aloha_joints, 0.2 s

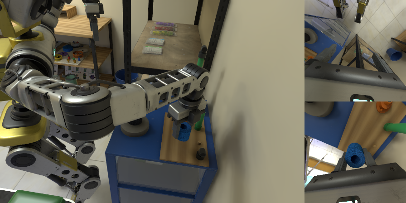R joints 120 58 -122 86 -75 85 -80, 478 -373 95, 1 0 -100, 97 23 1, 46. L joints 143 38 -98 118 -41 94 -102, 270 110 269, 0 0 -100, 0 100 0, 110. Torso joints 374. Base. Camera 208 -746 558, 30 73 -61, 94 -34 6
[2.502, 0.658, -1.710, 2.053, -0.721, 1.633, -1.773, 1.00, 2.087, 1.017, -2.128, 1.499, -1.303, 1.480, -1.405, 0.42, 0.374, 0.000, 0.000, 0.000]

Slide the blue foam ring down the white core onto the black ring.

[2.503, 0.658, -1.709, 2.052, -0.720, 1.635, -1.773, 1.00, 2.175, 1.034, -2.097, 1.632, -1.279, 1.555, -1.284, 0.39, 0.373, 0.000, 0.000, 0.000]
